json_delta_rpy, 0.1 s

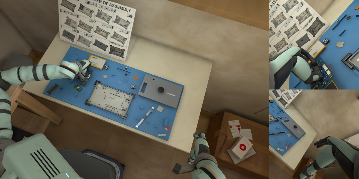R 362 -403 274, 0 0 -100, 100 0 0, 81, tips 13 -10 103, 18 89 104, 3 90 105. L 590 178 36, 0 0 -100, -100 0 0, 5, tips 15 -26 91, 15 -50 92, 5 -38 53. Base. Camera 223 -205 996, 35 10 -93, 36 -93 3

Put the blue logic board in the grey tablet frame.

{"right": {"position": {"x": 0.1, "y": -0.4, "z": -0.2}}, "left": {"position": {"x": -14.1, "y": -20.1, "z": 0.1}, "rotation": {"roll": 0.0, "pitch": 0.0, "yaw": -0.6}, "grip": 0.00}}
